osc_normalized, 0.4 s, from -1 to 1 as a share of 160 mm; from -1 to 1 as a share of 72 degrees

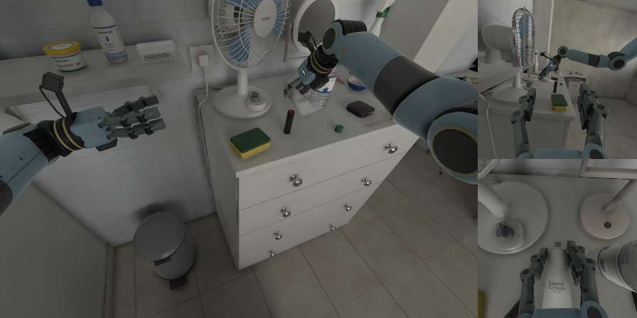R 648 -414 1013, 58 1 -81, 7 -100 4, 36. L 544 -5 1108, 1 -99 11, -100 0 9, 74. Head -21 46. Camera 146 -29 1334, 64 -25 -72, -37 -93 0

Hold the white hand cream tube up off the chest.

[-0.149, 0.300, 0.440, 0.165, -0.024, 0.129, 1.00, -0.103, 0.043, 0.025, -0.055, 0.108, -0.040, -0.42, 0.000, 0.000]
